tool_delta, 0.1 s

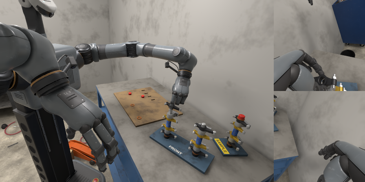R -96 255 249, 0 100 0, 90 0 -44, 96, tips 17 -13 122, 29 106 123, 6 107 125, -18 107 121. L 184 369 615, -14 99 6, 19 -3 98, 10, tips 17 -28 123, 25 -64 125, 6 -45 64, -13 -42 57. Base. Camera 586, 1 44 90, 100 -3 0

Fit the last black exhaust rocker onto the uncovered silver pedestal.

R500500500 L498497506500500500490t503485496i499514495m500500500r500500500 B500500500
